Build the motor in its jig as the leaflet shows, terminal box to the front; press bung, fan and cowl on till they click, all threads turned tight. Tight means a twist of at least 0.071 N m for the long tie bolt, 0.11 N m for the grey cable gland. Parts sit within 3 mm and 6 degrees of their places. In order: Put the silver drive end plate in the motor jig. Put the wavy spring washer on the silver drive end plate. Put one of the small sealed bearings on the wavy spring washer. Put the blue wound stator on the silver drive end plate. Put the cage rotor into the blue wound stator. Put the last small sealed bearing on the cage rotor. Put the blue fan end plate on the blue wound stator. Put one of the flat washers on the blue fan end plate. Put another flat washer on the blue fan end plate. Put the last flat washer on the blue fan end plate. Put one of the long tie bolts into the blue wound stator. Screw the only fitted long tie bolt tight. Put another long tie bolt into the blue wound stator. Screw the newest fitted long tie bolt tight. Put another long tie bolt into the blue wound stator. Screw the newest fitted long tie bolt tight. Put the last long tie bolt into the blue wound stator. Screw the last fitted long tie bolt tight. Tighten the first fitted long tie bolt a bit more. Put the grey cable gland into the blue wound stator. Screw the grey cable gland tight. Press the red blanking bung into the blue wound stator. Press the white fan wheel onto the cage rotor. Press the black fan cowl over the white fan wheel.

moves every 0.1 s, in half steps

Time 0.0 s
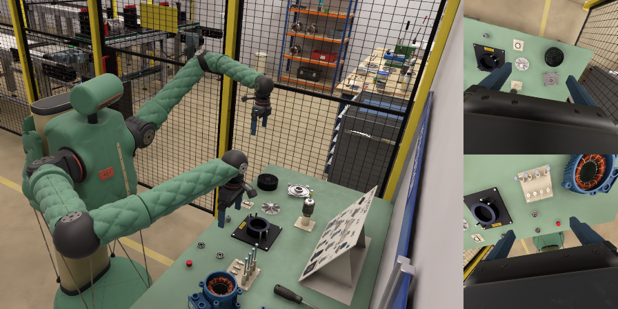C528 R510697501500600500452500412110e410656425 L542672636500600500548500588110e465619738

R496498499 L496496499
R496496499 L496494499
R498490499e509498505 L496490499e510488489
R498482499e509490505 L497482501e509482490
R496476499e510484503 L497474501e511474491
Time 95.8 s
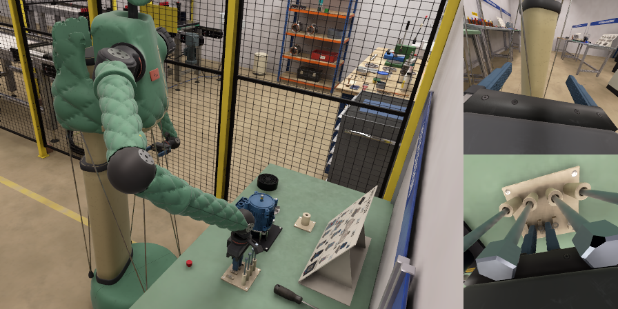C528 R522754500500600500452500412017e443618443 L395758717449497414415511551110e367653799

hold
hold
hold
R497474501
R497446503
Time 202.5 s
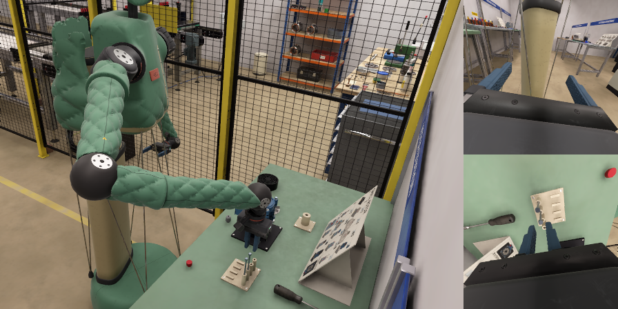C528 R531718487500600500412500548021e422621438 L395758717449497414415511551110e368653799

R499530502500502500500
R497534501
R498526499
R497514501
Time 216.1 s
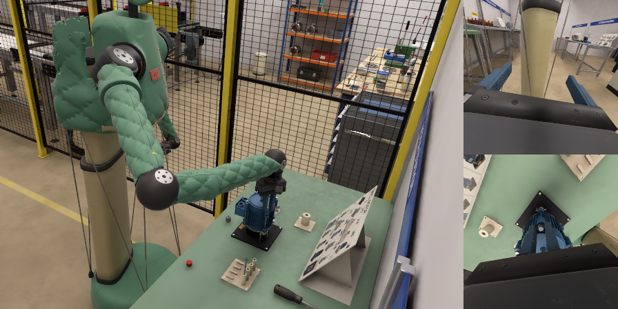C528 R549712539500600500414500450018e456639455 L395758717449496414415511551110e367653799

R496498499500386500500
R496498499500388500500
R498498499500388500500
R498496499500386500500
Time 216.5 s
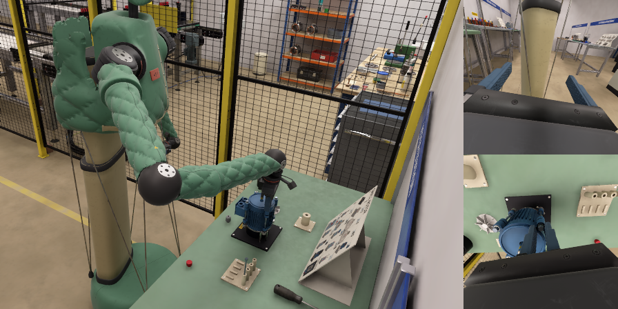C528 R549712539501600500479500402018e458634454 L395758717449496414415511551110e367653799

R498498499500386500500
R498496499502398501500
R498498499500438500500
R499498497500476500482
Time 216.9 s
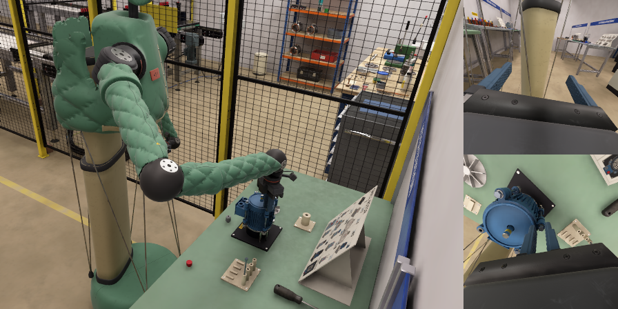C528 R549712539500600500545500411018e459631454 L395758717449496414415511551110e367653799

hold
R496498499500510500500
R498498499500550500500
R498498499500592500500
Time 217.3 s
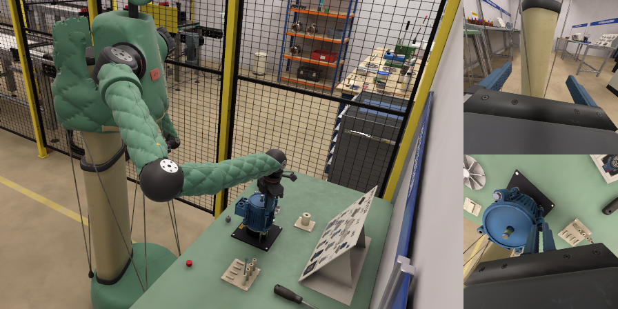C528 R549713539500600500534500406009e459632454 L395758717449496414415511551110e367653799

R498498499500612500500e498518506
R498498499500616500500
R498498499500612500500
R498498499500612500500
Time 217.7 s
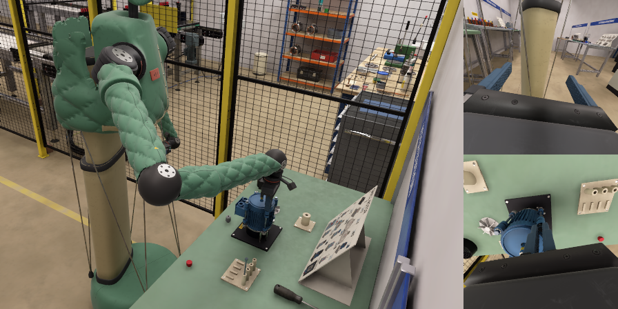C528 R549713539500600500453500411009e458636455 L395758717449497414415511551110e367653799

R498498499500612500500
R498498499500614500500
R498498499500616500500
R498498499500616500500
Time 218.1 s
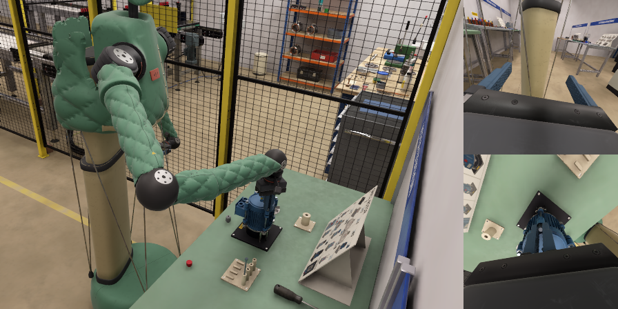C528 R549713539500600500403500474009e456641456 L395758717449497414415511551110e367653799

R498498499500614500500e498520508
R498498499498614499500
R498498499498614499500
R498498499501612498500
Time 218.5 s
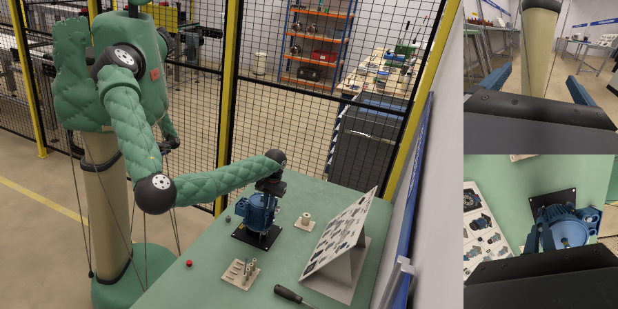C528 R549713539500600499416500554009e454645457 L395758717449496414415511551110e367653799

R498498499501612498500
R498498499500614500500
R498498499500616500500
R500498500498616499500
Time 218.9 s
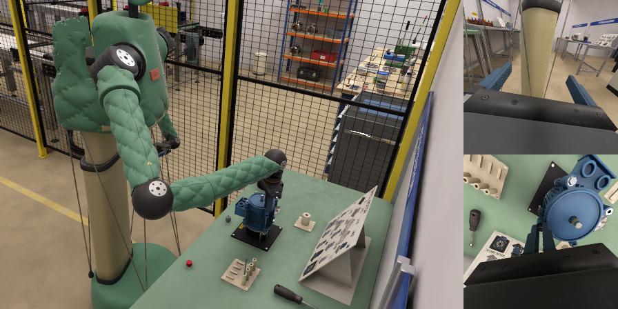C528 R549713539500600500484500599009e452651459 L395758717449497414415511551110e367653799

R498498499498614499500
R498498499501614498500
R498498499501618498500
R498498499500620500500
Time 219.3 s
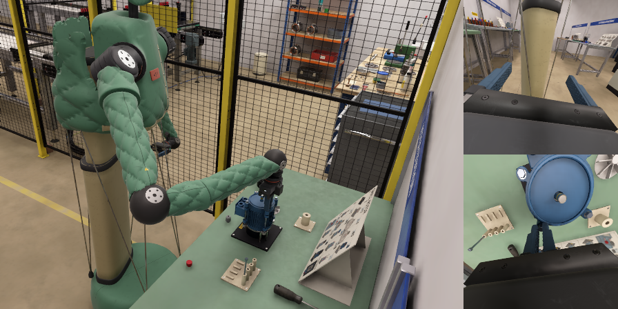C528 R549713539500600500562500578009e449658462 L395758717449496414414511551110e367653799

R498498499500622500500
R498498499500620500500
R498498499500604500500
R498498499500562500500e500516513
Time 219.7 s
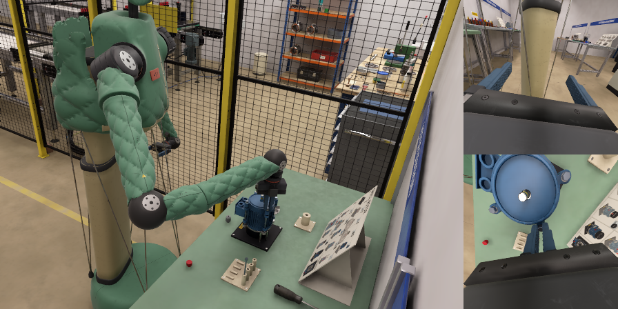C528 R549713539500600500600500506009e447667466 L395758717449496414414511551110e367653799

R498498499500522500500
hold
hold
R498498499500498500510
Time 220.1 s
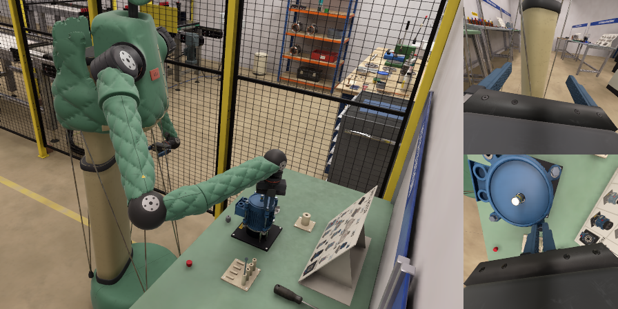C528 R549713539500600500600500496009e447667466 L395758717449496414415511551110e368653799

R498496499500490500509
R498496499500452500500
R498496499500408500500
R499496497500384500500
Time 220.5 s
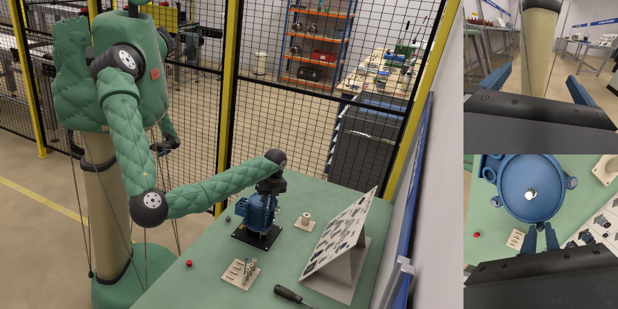C528 R549713539499600500592501539018e448663465 L395758717449496414414511551110e367653799

R497498497500380500500
R496498499502380501500
R496496499502382501500
R499496497500384500500
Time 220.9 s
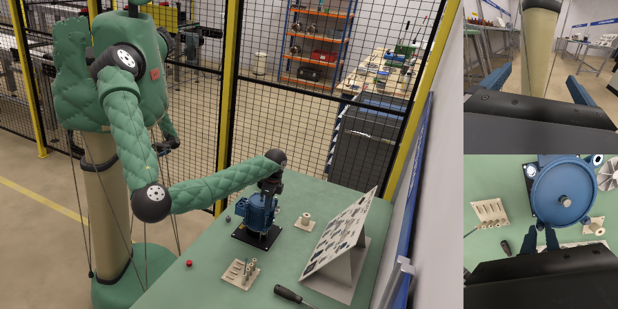C528 R549712539499600500529501596018e451655461 L395758717449496414415511551110e367653799

R499496497500384500500
R498496499502386501500
R498498499503386499500
R496498499503386499500
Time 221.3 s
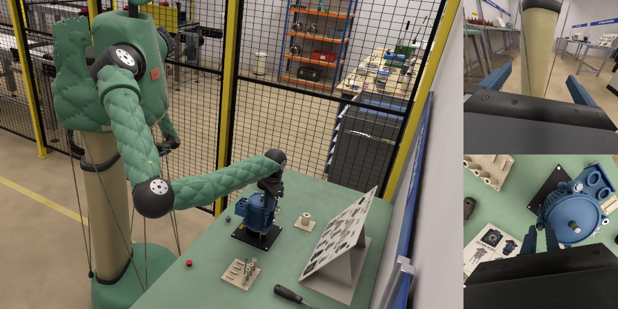C528 R549713539500600500448500585018e453649458 L395758717449496414415511551110e367653799

R497496497500386500500
R497498497500388500500
R498498499500388500500
R498498499500386500500
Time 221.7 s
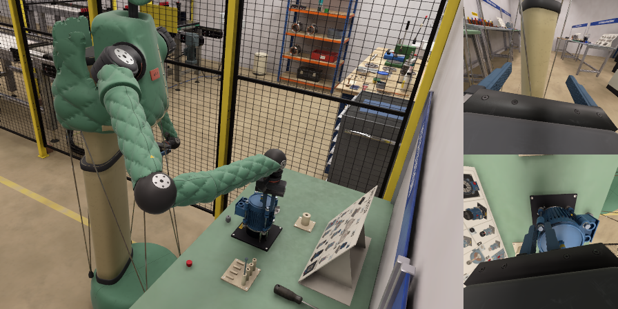C528 R549712539500600499402500520018e455644457 L395758717449496414415511551110e367653799

R498496499500386500500
R498496499502388501500
R498496499502386501500
R499498497500386500500
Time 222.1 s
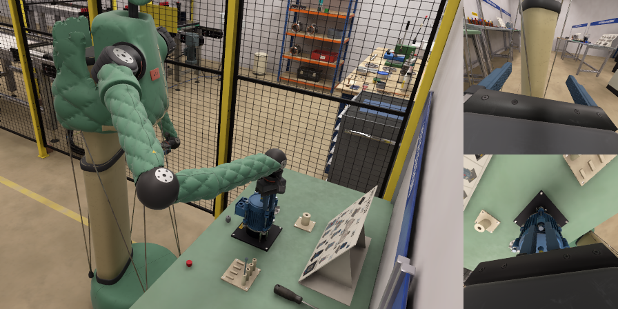C528 R549712539500600500420500440018e456639455 L395758717449496414415511551110e367653799

R496498499500386500500e514474496
R498498499500388500500
R498496499500386500500
R498498499500388500500
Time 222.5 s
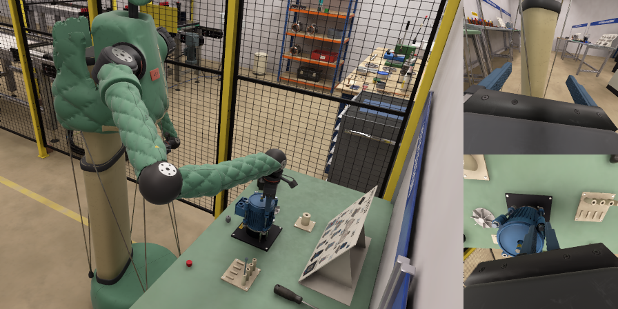C528 R549712539500600500489500401018e458634454 L395758717449496414415511551110e367653799

R496498499500386500500
R498498499500398500500
R498498499500438500500
R499496497500478500482
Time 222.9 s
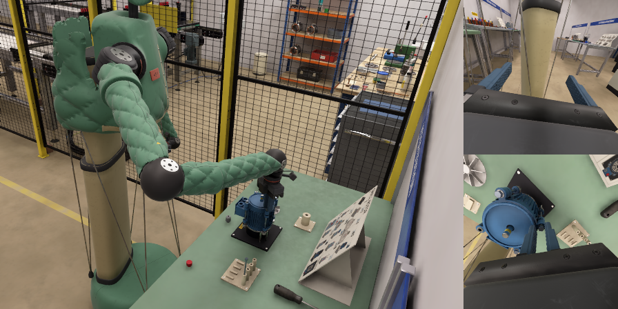C528 R549712539500600500546500411018e460631454 L395758717449496414415511551110e367653799

hold
R496498499500510500500
R498498499500552500500
R498498499500592500500
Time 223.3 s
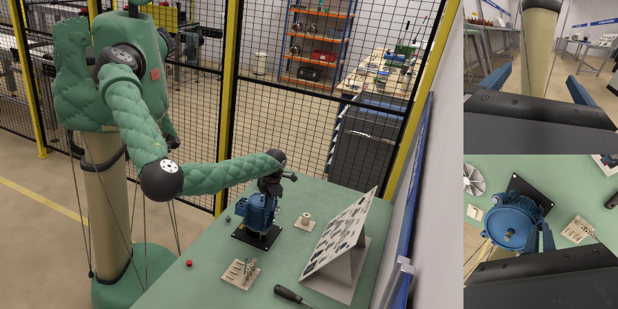C528 R549712539500600500525500403009e459631454 L395758717449496414415511551110e367653799

R498498499500610500500
R498498499500616500500e496518505
R498498499500614500500
R498498499500612500500
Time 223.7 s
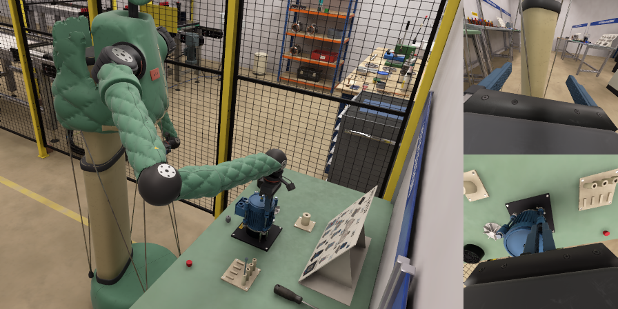C528 R549712539500600500444500417009e458635455 L395758717449497414414511551110e367653799

R498498499501612498500
R498498499501614498500
R498498499500614500500
R498498499500614500500
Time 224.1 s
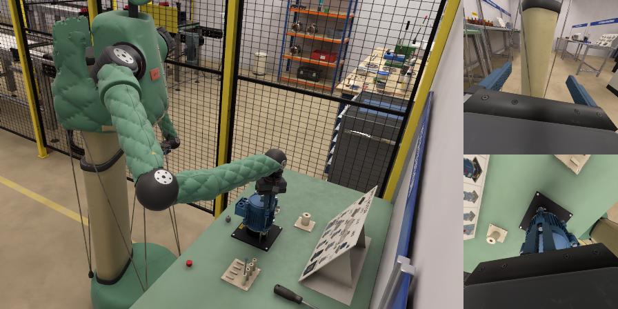C528 R549712539500600500401500484009e456640456 L395758717449497414414511551110e367653799

R498498499501616498500
R498498499501616498500
R498498499500612500500e498522508
R498498499500612500500
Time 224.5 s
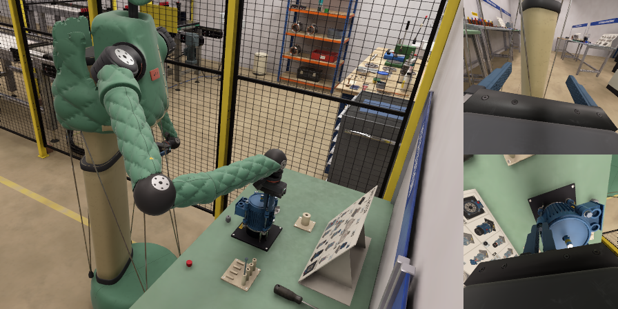C528 R549712539500600500422500563009e454645457 L395758717449497414415511551110e367653799

R498498499500614500500
R498498499500614500500
R498498499498614499500
R498498499498612499500
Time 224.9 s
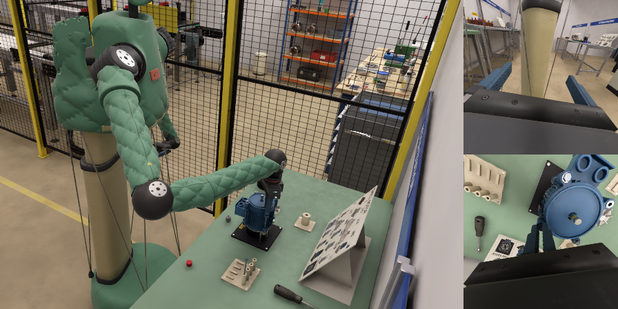C528 R549712539499600499493501600009e452651459 L395758717449497414415511551110e367653799

R498498499501612498500
R498498499501614498500
R498498499500614500500
R498498499500618500500
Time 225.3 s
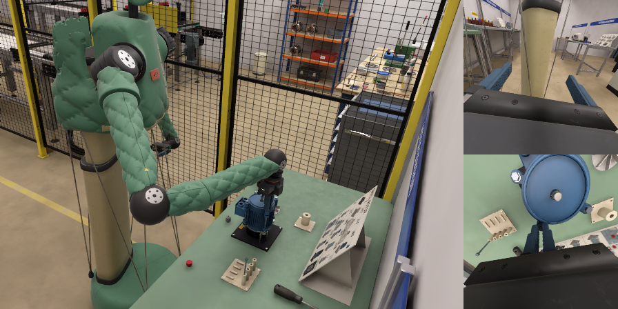C528 R549712539500600500570500571009e450658462 L395758717449496414414511551110e367653799

R498498499500616500500
R498498499500618500500
R498498499500608500500
R498498499500566500500
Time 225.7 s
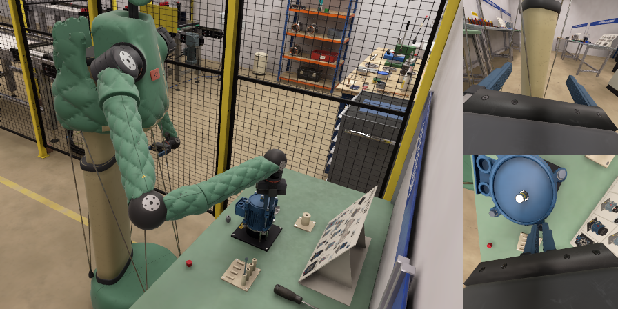C528 R549713539500600500600500500009e447666466 L395758717449496414414511551110e367653799

hold
R498498499500504500500
hold
hold
R498498499500498500510
